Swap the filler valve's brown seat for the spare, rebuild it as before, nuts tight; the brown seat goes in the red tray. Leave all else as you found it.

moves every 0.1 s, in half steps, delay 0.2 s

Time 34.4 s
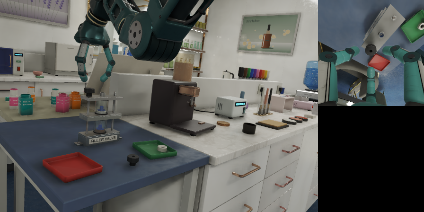C510 R451516442500600500576500435057t500463653i532518653m468518652e497488381

R500540500t500505500i495497500m504498500
R500530500t500505500i495497500m504498500
R502522500t500505500i495497500m504498500
Rt500505500i495497500m504498500
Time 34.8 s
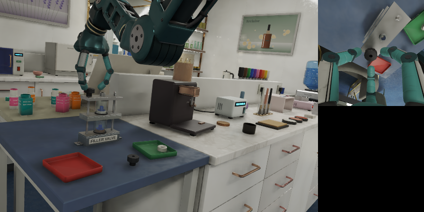C510 R451524442500600500576499435044t500470653i526515653m473516652e498491379

R500504500t500505500i495497500m504498500
Rt500505500i495497500m504498500
Rt500505500i495497500m504498500
Rt500500499i499499500m504498500
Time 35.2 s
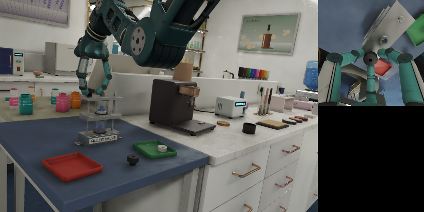C510 R451526442500600500576500435032t500476653i520512653m478513652e499491378

Rt500499499m504498500
Rt500502499i497498498m501500499
R500500500500496500500t500516494i481489490m515491492
R500500500500482500500t500527487i468481478m529483480
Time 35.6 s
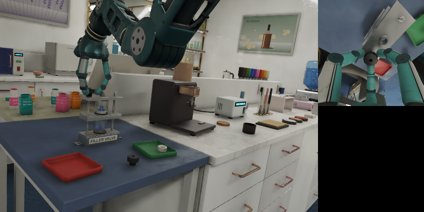C510 R451526442500600500576500435029t500476652i519511653m481511653e498491378

R500500500500464500500t500534479i460477466m538478469
R500498498500452500500t500531482i463479470m535480473
R500498498500446500500t500531481i462479469m535480472
R500498498500442500500t500532480i461478467m536479470
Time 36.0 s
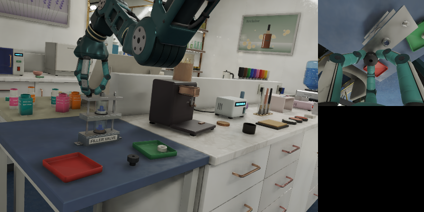C510 R451526442501600500588500453024t500479652i517510652m483510651e499490380

R500498498500440502500
R500498498500442502500
R500498498500444500500
R500498498500448500500t500527485i466481475m531482478
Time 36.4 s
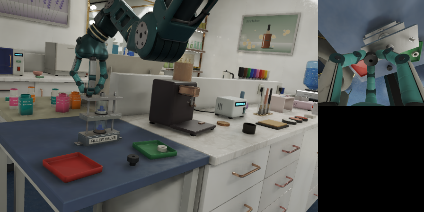C510 R451526442500600500600500492024t500479652i517510652m483510651e500487384

R500498498500456500500t500523488i470483480m527485483
R500498498500472500500i470483480
Rt500524488i470483480
hold
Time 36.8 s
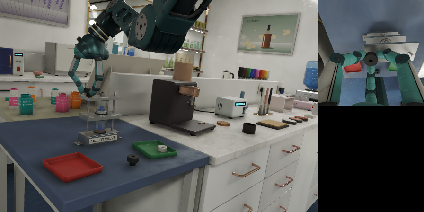C510 R451526442500600501597500522024t500479652i517510652m482510651e499483388

Rt500527485i466482475m531483478
Rt500522489i472485482m525486484
R500498498t500508497i490494496m509495496
R500496498t500499500i501500500m499500500
Rt500499500
Rt500498500i501501500m499501500
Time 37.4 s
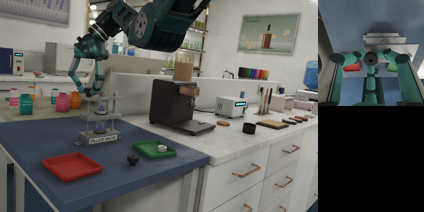C510 R451526442500600500597500523027t500478652i519511653m482511652e499483388

Rt500498499i501501499m498501499
Rt500495499i505503499m495503499
Rt500490500i511506499m491505500
R504500496500502500500i509505500
R521502475500514500500
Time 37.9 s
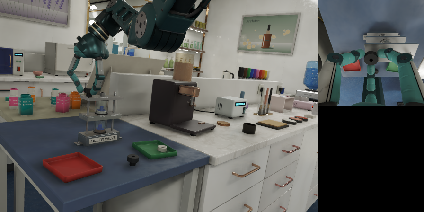C510 R451526441500600500597500523032t500475652i521512653m479512651e499482388

R544504454500528500500i501501500
R558504461500536500500m499501501
R557500485500536500500
R534500504498536500500
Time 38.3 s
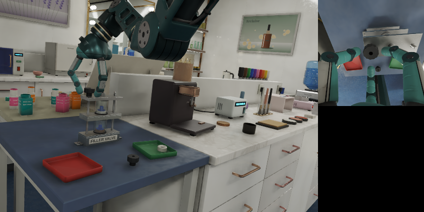C510 R456526437500600501599500513050t500466652i530517652m472516652e502489383

R505502514498534500500
R499504518500524498500
R505502520502512498500
R507502526500506500500t500495502
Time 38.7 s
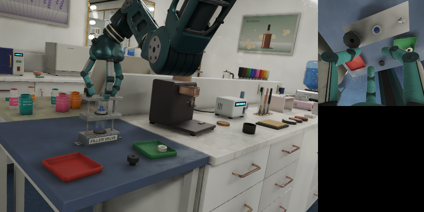C510 R463526436499600500599500488050t500467652i529517652m471517653e507494379

R502502532500504500500t500494502
R496502534500504500500t500492502
R489502529500504500500t500490502
R481502521500504498500t500490502
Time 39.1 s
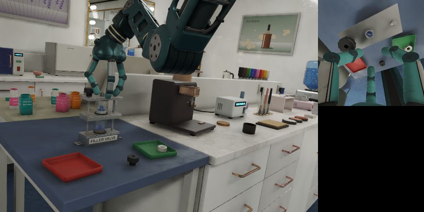C510 R465526439500600500598500482047t500472651i529517652m471517653e507493380

R475500511500504498500t500489502
R470498503t500490502
R470498495500502500500t500490502
R471498487t500492502
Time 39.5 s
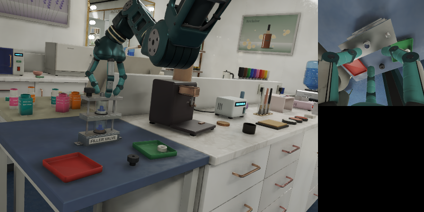C510 R463526444500600500597500477050t500468652i529517652m471517653e505490384

R473498479500500500500
R479500471500500500500t500499501
R488500467500502500500t500503500
R495502470500504500500t500505499
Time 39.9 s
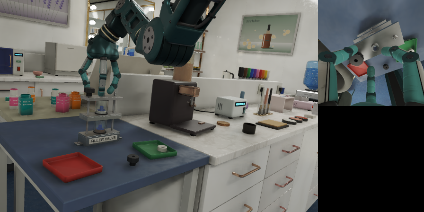C510 R458525443500600500597500475057t500458654i529517652m471517653e503490382

R503502472t500508499
R509502476498502500500t500509498
R515502479498504498500t500511498
R521502483t500512497
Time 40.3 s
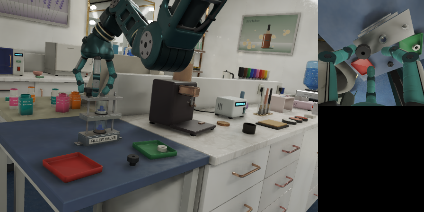C510 R456525437500600501596501473057t500457654i529517652m471517653e503493378

R524502491500502498500t500513497
R528502501500504500500t500513497
R525502511
R521502519500504500500
